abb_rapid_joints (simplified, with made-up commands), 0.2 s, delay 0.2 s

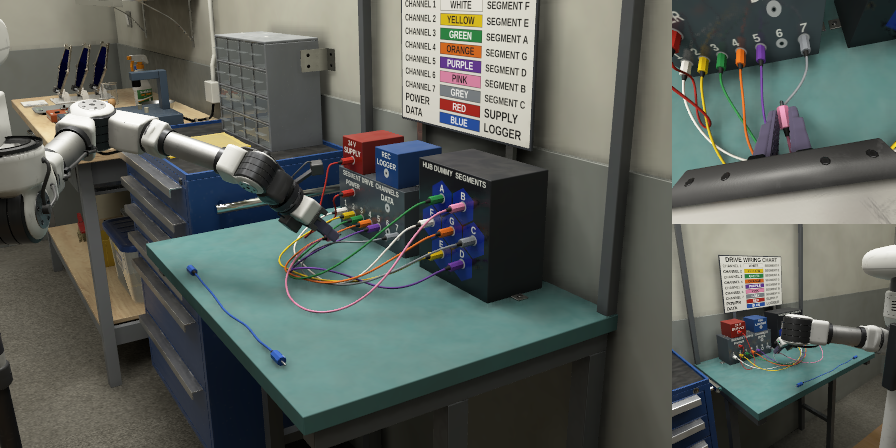R joints -81 101 99 117 129 58 -76, 786 239 63, 65 29 -71, 40 -92 -1, 14. Torso joints 604. Base. Camera 569 -1188 563, 15 94 -32, 98 -17 -4
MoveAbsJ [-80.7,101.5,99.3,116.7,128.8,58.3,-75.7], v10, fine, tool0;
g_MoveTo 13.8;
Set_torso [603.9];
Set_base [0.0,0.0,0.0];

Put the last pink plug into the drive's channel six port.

MoveAbsJ [-73.4,99.4,101.6,101.1,124.1,49.3,-64.3], v400, fine, tool0;
g_MoveTo 0.0;
Set_base [-0.1,0.0,0.0];
